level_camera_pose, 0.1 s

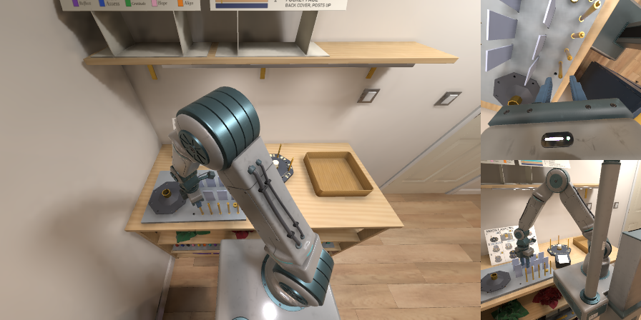R -191 652 331, 0 100 0, 53 0 -85, 34. Base. Head -1 49. Camera 811, 0 75 66, 100 0 0
R452663333500600500553500415034 B500500500 E500500

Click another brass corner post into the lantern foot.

R452666333
